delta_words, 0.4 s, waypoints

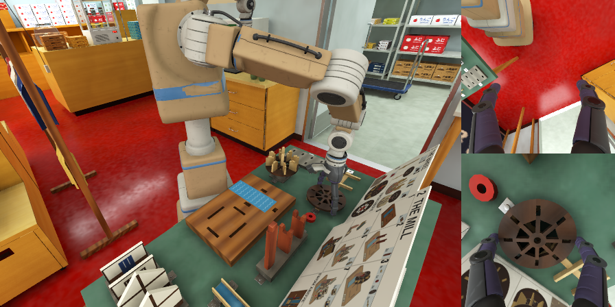R 311 574 581, 0 100 0, 2 0 100, 126, tips 0 -74 146, 0 70 146. L 69 234 1212, 0 100 0, -27 0 96, 126, tips 0 75 146, 0 -74 147. Base. Camera 597, -2 55 84, 100 4 0

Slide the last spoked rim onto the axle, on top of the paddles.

R up 7 close 16t500512504i500479505 L right 0 B500500500
